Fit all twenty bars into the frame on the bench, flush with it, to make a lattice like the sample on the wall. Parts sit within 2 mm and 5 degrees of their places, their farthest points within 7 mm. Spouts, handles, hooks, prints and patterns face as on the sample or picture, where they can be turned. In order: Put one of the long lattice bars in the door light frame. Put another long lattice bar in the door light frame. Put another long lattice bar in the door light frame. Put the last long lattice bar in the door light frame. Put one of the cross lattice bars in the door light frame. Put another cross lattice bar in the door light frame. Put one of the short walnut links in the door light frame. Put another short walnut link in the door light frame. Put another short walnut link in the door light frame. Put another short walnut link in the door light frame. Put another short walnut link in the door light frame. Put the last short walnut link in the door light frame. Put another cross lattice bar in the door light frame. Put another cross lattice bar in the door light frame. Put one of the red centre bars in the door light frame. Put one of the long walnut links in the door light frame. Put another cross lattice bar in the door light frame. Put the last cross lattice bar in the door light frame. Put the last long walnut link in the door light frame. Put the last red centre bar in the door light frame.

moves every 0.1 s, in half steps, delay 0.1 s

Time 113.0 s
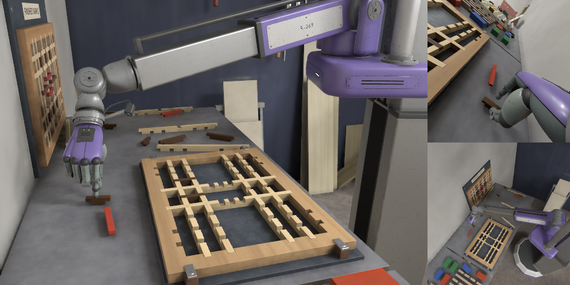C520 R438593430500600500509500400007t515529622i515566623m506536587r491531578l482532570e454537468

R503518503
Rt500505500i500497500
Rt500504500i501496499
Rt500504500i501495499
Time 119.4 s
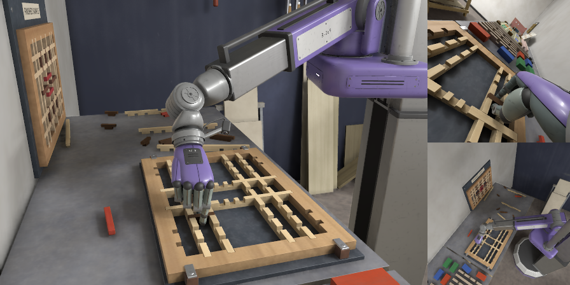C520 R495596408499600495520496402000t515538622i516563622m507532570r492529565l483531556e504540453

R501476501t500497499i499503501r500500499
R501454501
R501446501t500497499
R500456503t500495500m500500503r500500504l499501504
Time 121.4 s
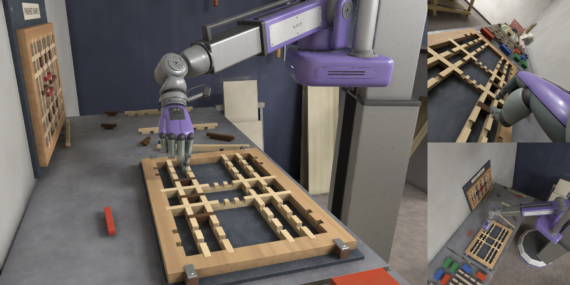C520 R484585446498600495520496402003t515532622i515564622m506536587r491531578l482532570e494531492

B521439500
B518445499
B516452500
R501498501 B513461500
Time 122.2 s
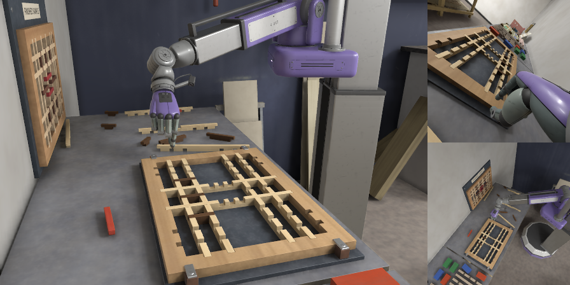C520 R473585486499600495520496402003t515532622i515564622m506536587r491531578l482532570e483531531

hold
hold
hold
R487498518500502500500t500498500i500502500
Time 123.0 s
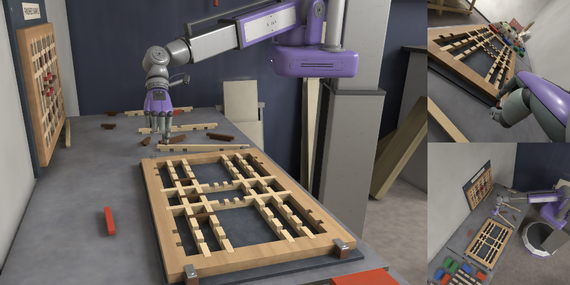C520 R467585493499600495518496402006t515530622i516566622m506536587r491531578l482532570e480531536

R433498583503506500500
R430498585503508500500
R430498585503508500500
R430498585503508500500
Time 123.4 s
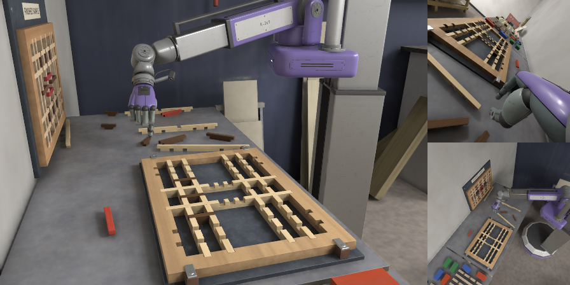C520 R454586510499600496513497401006t515530622i516566622m506536587r491531578l482532570e469531550

R430498585503506500500
R430498588503506500500
R431498587503506500500
R431498587501508501500
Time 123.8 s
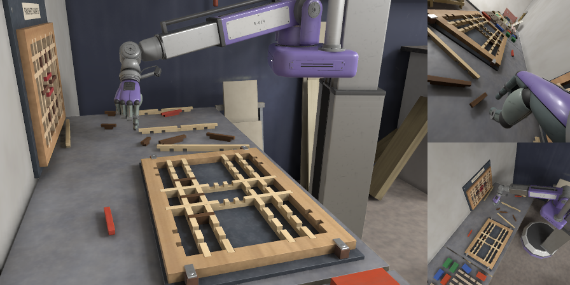C520 R441586525499600498509498400006t515529622i516566622m506536587r491531578l482532570e458531564

R430498585501508501500
R430498585501508499500
R430500585501506499500
R431504587503506500500
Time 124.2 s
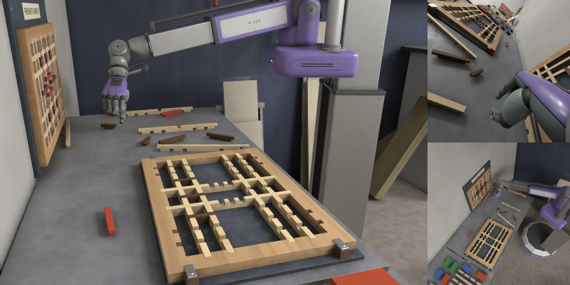C520 R426586544500600498503498400006t515529622i516566622m506536587r491531578l482532570e446531578

R434506584503506500500
R441510574503506500500
R451514561501506501500
R466520543
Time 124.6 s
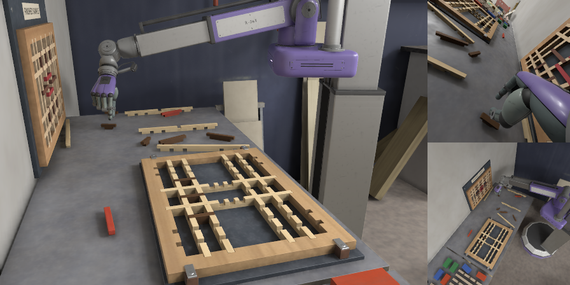C520 R413588560500600499499499400006t515529622i516566622m506536587r491531578l482532570e435532591

R482522527
R493516513
hold
hold
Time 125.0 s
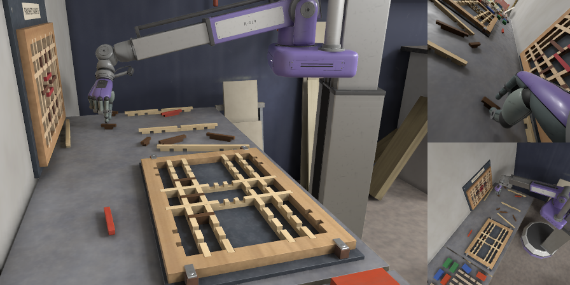C520 R409592564500600500498500400006t515529622i516566622m506536587r491531578l482532570e430536596

hold
R503512500501502499500
R504524499t500502500i499503500
R504526499500502500500t501505500i499500500
R503516500
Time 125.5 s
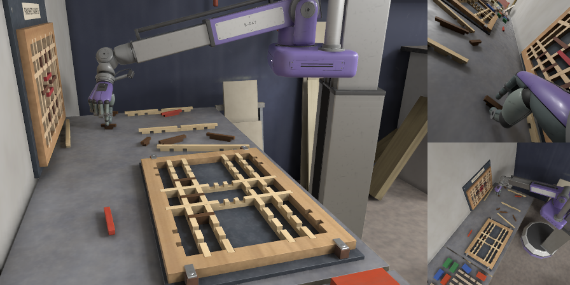C520 R409595564501600500497501400006t515530622i515567622m506536587r491531578l482532570e430538596

R501506501t500505500i500499500
Rt500504500i500499500
Ri500499500
Rt500504500i500498500
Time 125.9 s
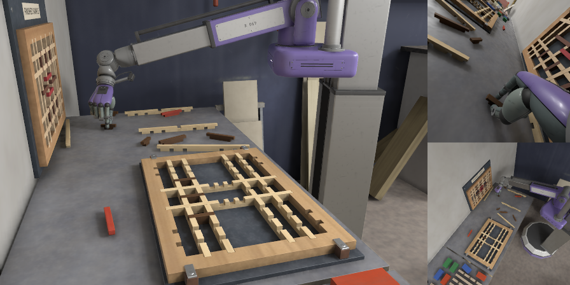C520 R409597564500600500497500400000t515536622i515566623m506536587r491531578l482532570e431540596

Ri500498500
Rt500504500i501497500
Rt500504500i501496499
Rt500501499i500499500
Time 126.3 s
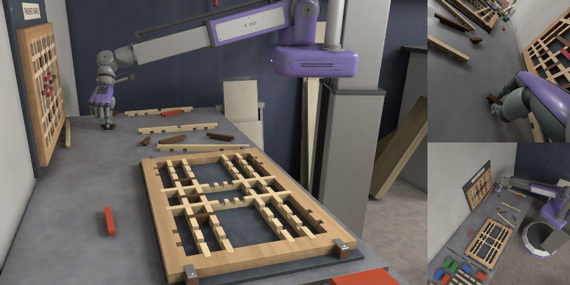C520 R409597564500600500497500400000t515539622i516564623m506536587r491531578l482532570e431540596

Rt500506497i500494499m500499499r500500498l501500499
Rt501512495i501489498m501498496r500499496l501499496
Rt501514494i502486496l502499496
Ri502487497m500498496r500499496l502499496
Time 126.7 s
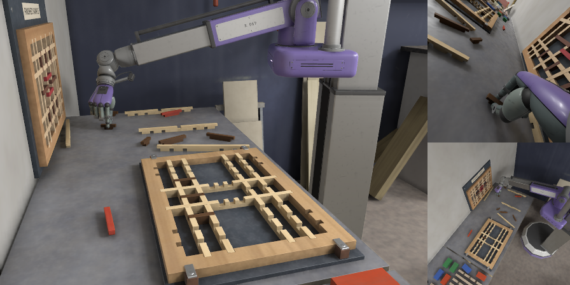C520 R409597564500600500497500400000t515539622i516562622m506536585r492531576l482531568e431540596

Rt501515494i502487497m500498496r500499496l502500496
R501486501m500498496r500499496l501499496
R501464501m500498496r500499496l501499496
R513448490m500498496r500499496l500499496
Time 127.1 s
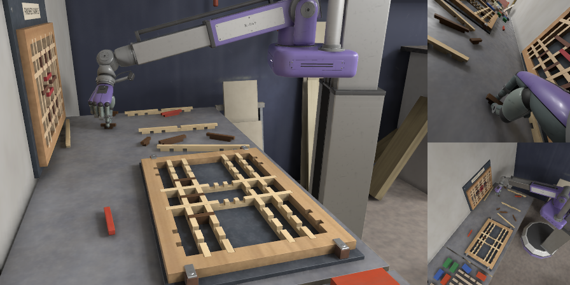C520 R409595564500600500497500400000t515539622i516561622m506534583r492530572l484530563e431540596

R531446469500498500500
R552458442500496500500t502515494m501499496r500499496
R566472425500496500500m501499496r500499496l501501499
R573486417499496499500
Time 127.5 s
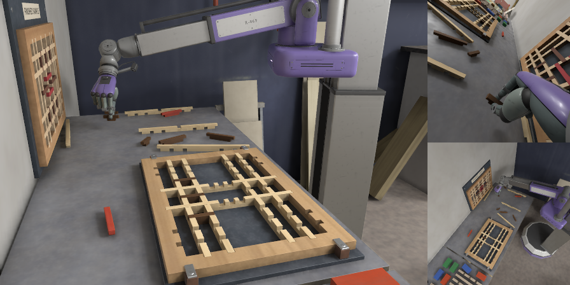C520 R416586556500600501498501400000t516539622i516561622m507534580r492528568l483530559e435532591

R576494415499494499500m500499496r500500496l500501499
R576498415
R577498413499496501500m500499496
R577498413499496501500m500499496r500501497
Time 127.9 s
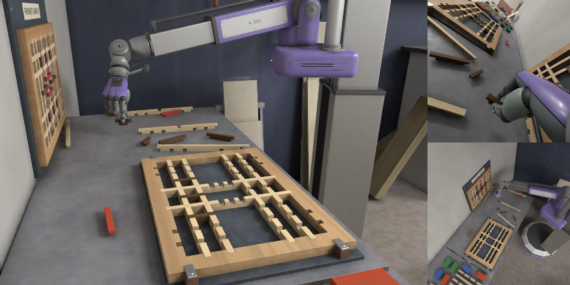C520 R430586538500600501501501400000t516539622i516561622m507533576r492528565l483531557e448530576

R576498415497494500500
R577498413499494499500m500500496l501500500
R576498415499494499500
R574496413
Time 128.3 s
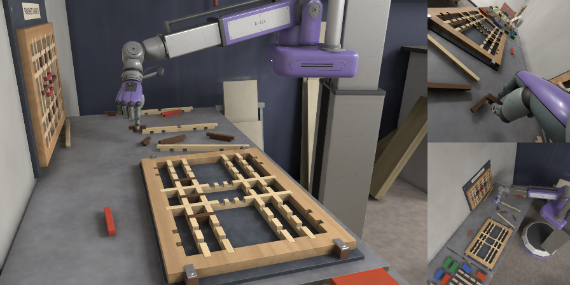C520 R445586521500600500505500400000t516539622i516561622m507532572r492529564l483531556e461530561

R577496413497496500500
R576498415497496500500
R576498415497494500500
R574498413
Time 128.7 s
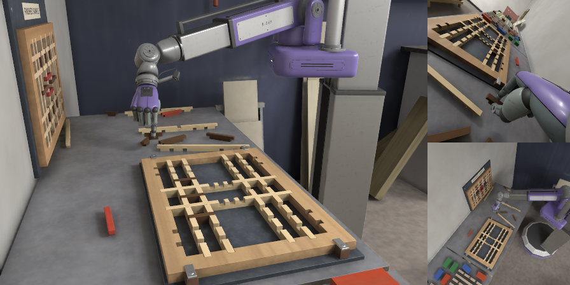C520 R460586503500600500508500400000t516539622i516561622m507533571r492529564l483531556e473530547

R576498412499494499500
R576498415
R576498415500494500500
R574498416499496501500
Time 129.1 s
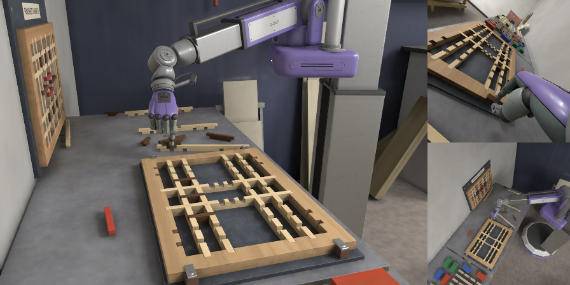C520 R475586485500600500511500401000t516539622i516561622m507533571r492529564l483531556e484530531

R576498412497494500500
R574496413
R573496415499496499500
R574498416499496499500
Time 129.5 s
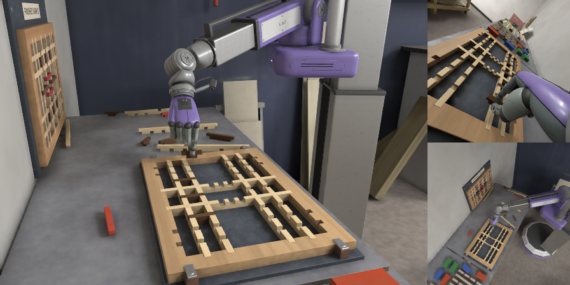C520 R489586468500600499515499401000t516539622i516561622m507533571r492529564l483531556e496530516

R576498415497494500500
R576498415497494500500
R574498413
R574498413499496499500
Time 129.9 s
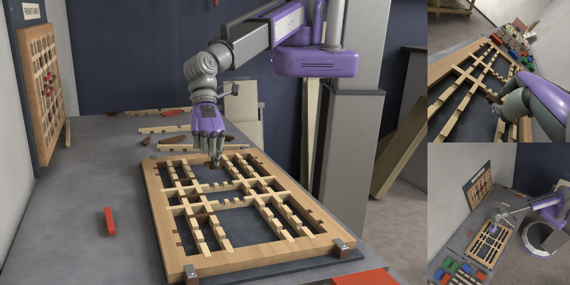C520 R504586450500600499518499402000t516539622i516561622m507533571r492529564l483531556e507531501

R574498413499494499500
R574498413
R574500413499496501500
R570502420497496500500
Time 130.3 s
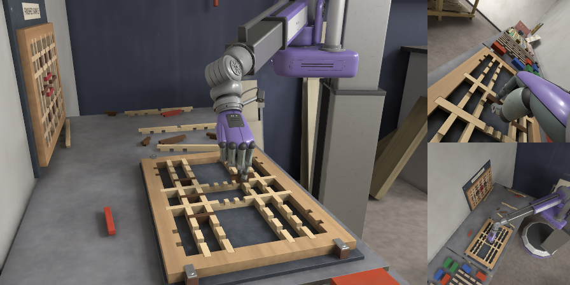C520 R519586432500600499521499402000t516539622i516561622m507533571r492529564l483531556e518531484

R562504429497496500500
R546508447499496499500
R531514466
R515514484
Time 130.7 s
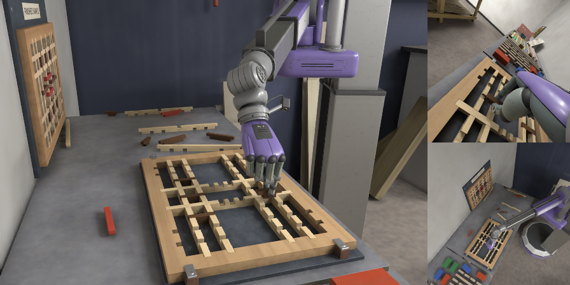C520 R530587419500600499524499403000t516539622i516561622m507533571r492529564l483531556e527532470

hold
hold
hold
hold
hold
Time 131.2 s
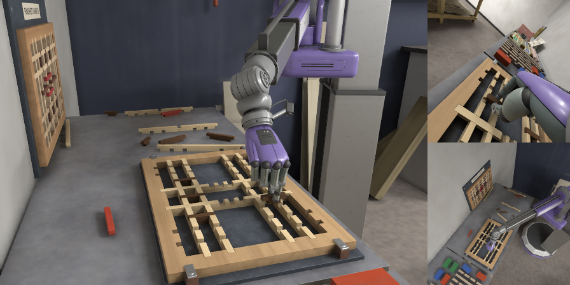C520 R531589417501600498524498403000t516539622i516561622m507533571r492529564l483531556e529534468

R499498501
hold
R499498501
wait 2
R499502501500500503500
R500506503
R500510503501500501500
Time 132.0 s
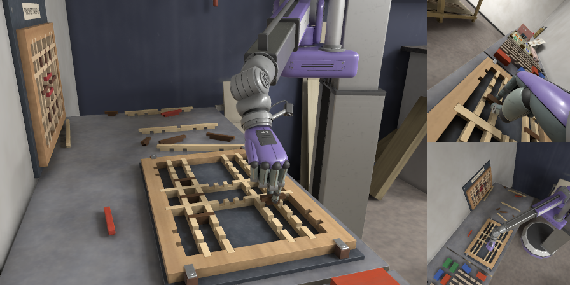C520 R531590417500600498524499403000t516539622i516561622m507533571r492529564l483531556e529534468

R500512503
R499512501
R499512501
R499510501
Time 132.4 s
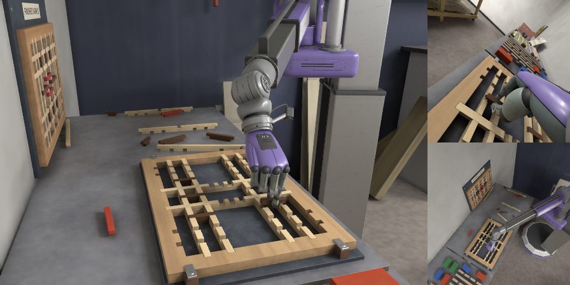C520 R531592417499600499524499403000t516539622i516561622m507533571r492529564l483531556e529536468

hold
hold
R500502503500498500500t502520491i503484495l500500501
R501500504t504530483i505473489m500500501r499500500l500500502
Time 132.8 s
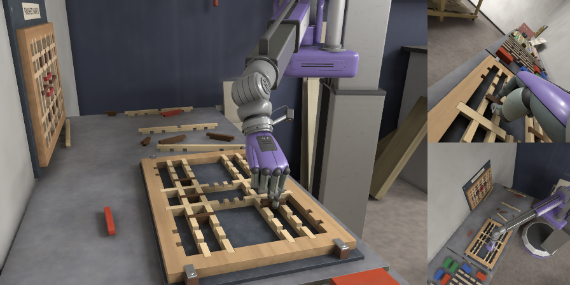C520 R531592417499600499524499403000t516539622i516561622m507533571r492529564l483531556e529537467

R501500504500498500500t505536478i506465484r499500499
R500502503i506464483m500500499l501500501
R500504503i507464483m500500499
R500506500
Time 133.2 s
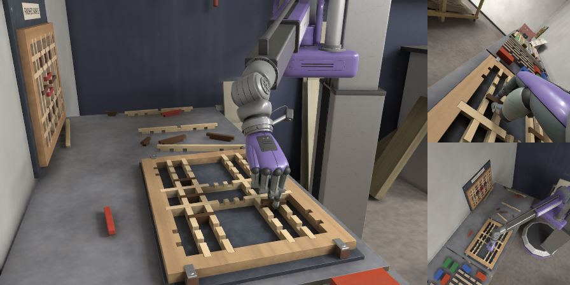C520 R531593418499600499525499403000t516541621i516561622m507533571r492529564l483531557e529537468

R500512500l501500500
R499518501
R497522503
R496520501
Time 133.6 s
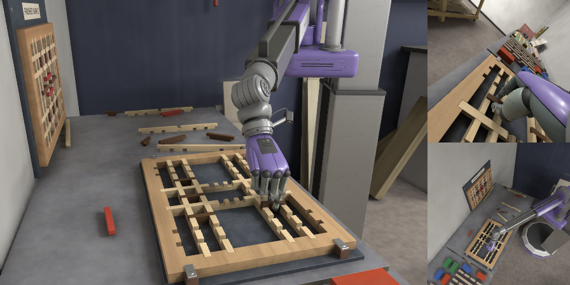C520 R531594418499600499525499403000t516541621i516561622m507533570r492529564l483531557e529538468

R496520501
hold
hold
R496510501497500500500t506537476i508461480
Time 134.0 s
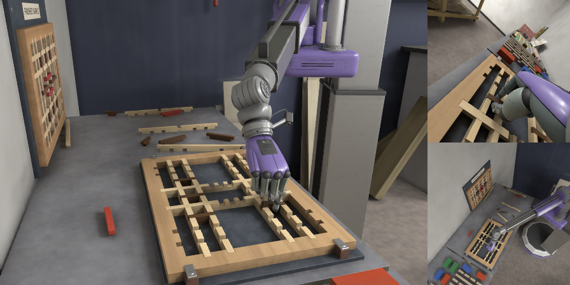C520 R531594418499600498525499403000t516541621i516561622m507533570r492529564l483531556e529539468

R496502504494500500500t506539473i509459477
R496504504496500499500i509458477
R496506504
R496508501
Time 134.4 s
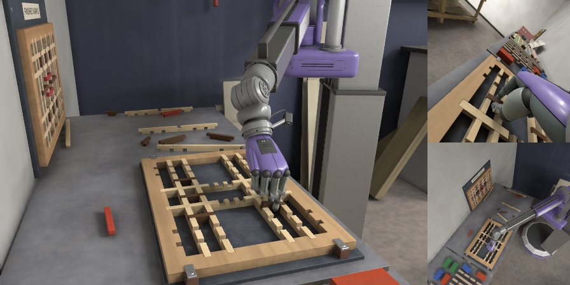C520 R531594418500600496526496403000t516541621i516561622m507533570r492529564l483531556e529539469

R497510500
R496512501
R496516501
R496518501
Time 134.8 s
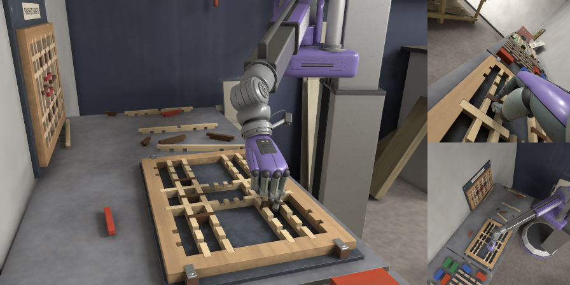C520 R531594418500600496525496403000t516542621i516561622m507533570r492529564l483531556e529540469

R496518501
hold
R499512501
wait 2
R499506501t503522489i504476492r500500499
R499500501t500501500i500501500r500500501l500500501
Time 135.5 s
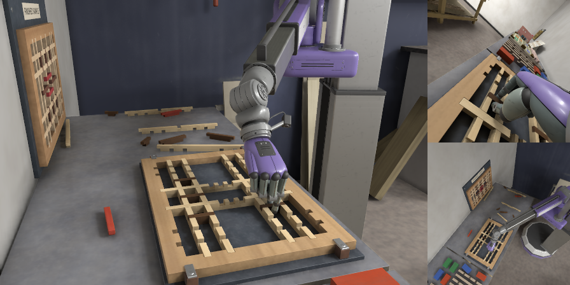C520 R531596418500600496525496403000t516542621i516562622m507533570r492529564l483531556e528541469

R499500501t500499500r499500500l499500500
R500498503t500501500i499499500r500500499l501500500
Rt500501499i500499500r500500499l501500500
R500492503t500501499i500499500l501500500
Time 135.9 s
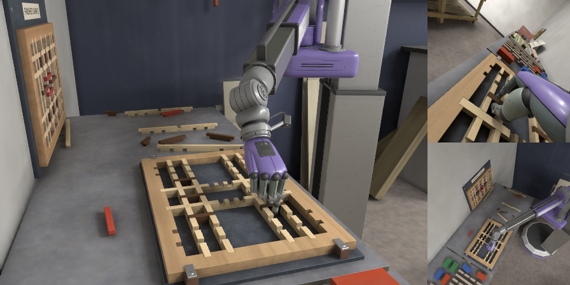C520 R531596418500600496525496403000t516539622i516564622m507533570r492529564l482531556e528540469

R500476503t500497499i499502500
R496456507500498500500i499503500
R478450528500492500500
R457460556500484500500t500494500m500502505r500501506l500501504
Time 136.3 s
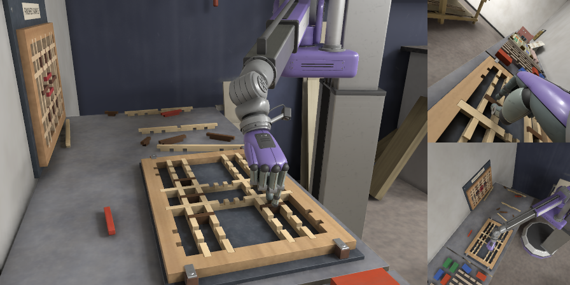C520 R530590419500600496526496404000t516537621i515566623m507533570r492529564l483531556e528537470

R438474577500478500500t499493501i500502500m500501510l500500505
R433486585501476499500t499494501i500501500m500501507l500501510
R427494591501474499500i500499500m499502509r499502508l500501507
R426498593501474499500m499502507
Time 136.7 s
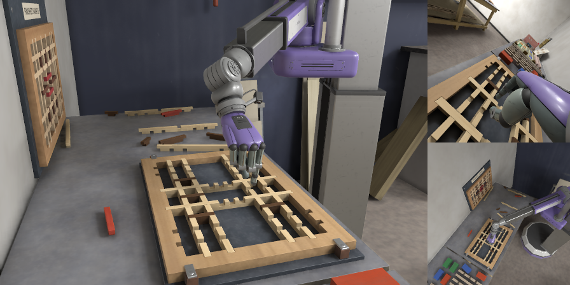C520 R519586434501600496540496408005t515530622i515568623m507534579r492530571l482531564e517532480

R427500591501474501500t500499500r500501504l500501504
R427500591501474501500m500501503r500500502
R427500594503474500500m500501502l500501504
R429500592503474500500r500500501l500500502
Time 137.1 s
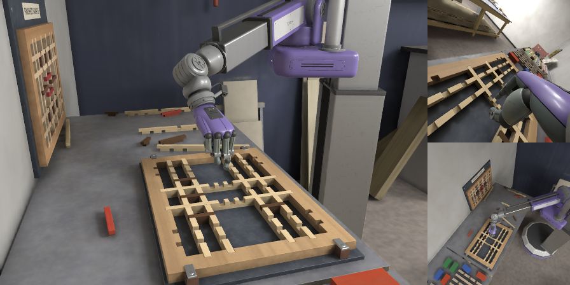C520 R504585452501600496556496417007t515529622i515566623m506536585r492531577l482532568e501531494

R427500591503474500500l500500502
R426498593503472500500
R427498591503474500500
R427500591504474501500
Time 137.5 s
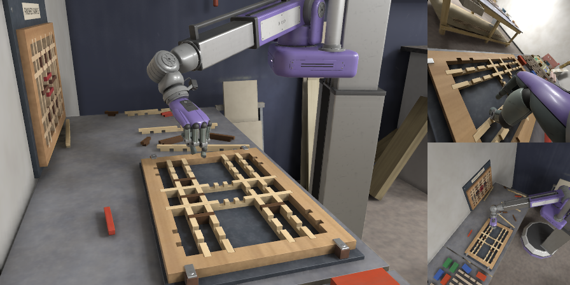C520 R492585467501600497568497427007t515529622i515566623m506536586r492531578l482532570e486531506

R427500591503474503500
R427500594501472501500
R429500592503474500500
R427500591503474500500
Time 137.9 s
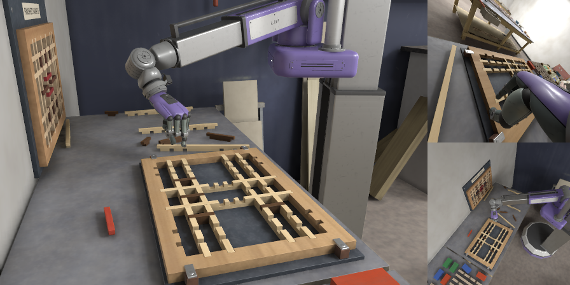C520 R476585488501600498582498442007t515529622i515566623m506536586r492531578l482532570e471531517

R427500591504474501500
R427502594503474503500
R429504592503474503500
R429506590501474501500
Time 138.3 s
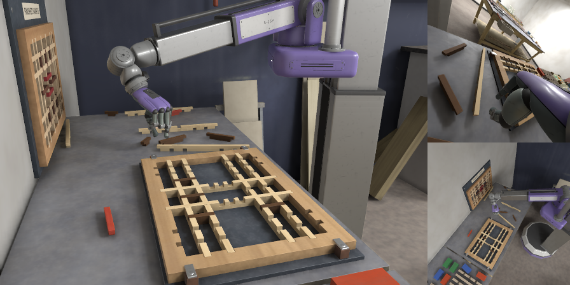C520 R464586504501600499589499455007t515529622i515566623m506536586r492531578l482532570e457531528

R434512581503476500500
R447518568503480500500
R465522547503486503500
R480524528501492501500
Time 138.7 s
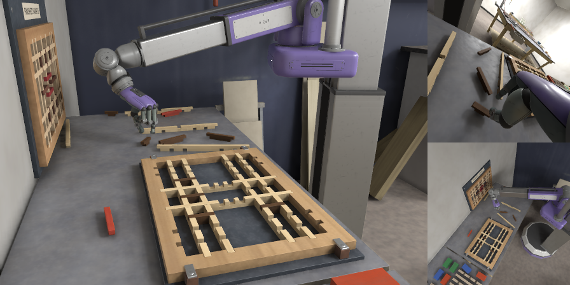C520 R450588521501600499596499471007t515529622i515566623m506536586r492531578l482532570e444533538

R490518513501496501500
hold
hold
hold
hold
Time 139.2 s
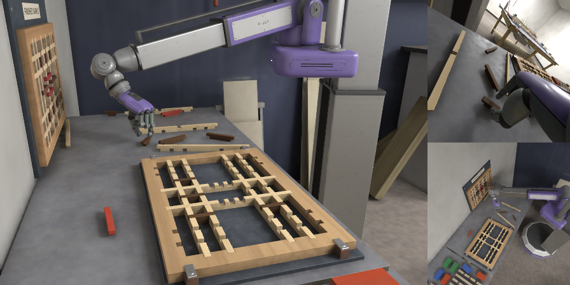C520 R448592523500600500596500474007t515529622i515566623m506536586r492531578l482532570e442536539

hold
R504498501
hold
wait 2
R501512501500502500500
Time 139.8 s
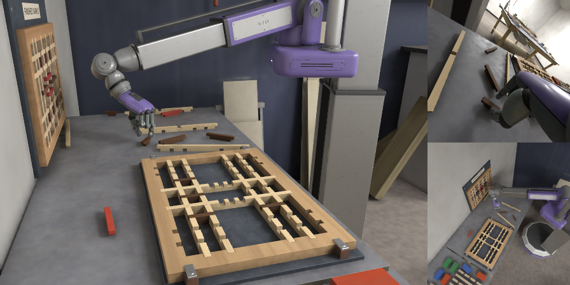C520 R449592523500600500596500474007t515529622i515566623m506536586r492531578l482532570e442536539

R501524501t500501501i500498500
R501526501t500504500i501495499
R501518501t500505500i501495499
Rt500505500i500498500
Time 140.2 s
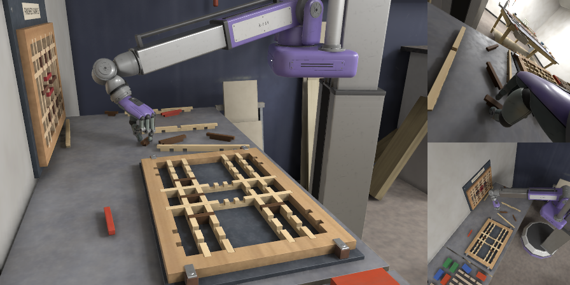C520 R449596523500600500596500473003t515531622i516563622m506536586r492531578l482532570e442539539

Rt500504500i500502501
R500498503t500504500
Rt500504500i500499500
Rt500504500i500496499
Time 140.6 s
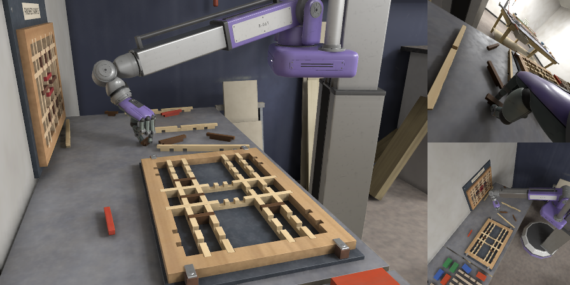C520 R448597523500600500596500473000t515537622i516564622m506536586r492531578l482532570e442541539

Rt500504500i500495499
Rt500503499i500498500
Rt501509496i501493499m500499498r500500497l501500498
Rt501513494i502487497m500498496r500499496l501499496
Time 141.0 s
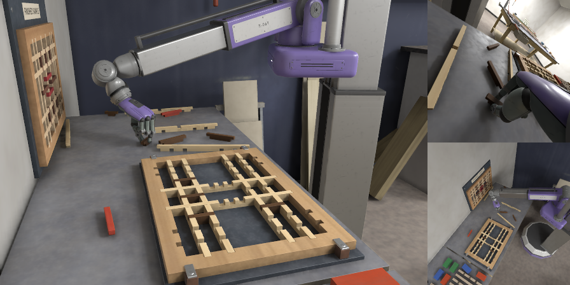C520 R448597523500600500596500473000t515538623i516562622m506536587r492531578l482532570e442541539

Rt501513494i502485496m500498496r500499496l502499496
Rt501515494i502486496m501498496r500499496l502499496
Rm501498496r500499496l502500496
Rt502515494m500498496r500499496l501499496
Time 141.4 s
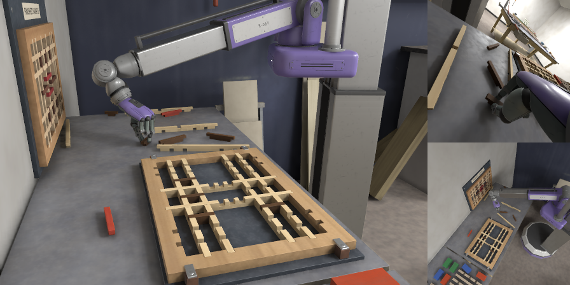C520 R448597523500600500596500473000t515539622i516560622m506535583r492530574l483531565e442541539

R501486501m500499496r500499496l501499496
R501466501m500499496r500499496l500500497
R513450490500504500500m500499496r500499496
R531448471500512500500m500499496r500499496l500500498
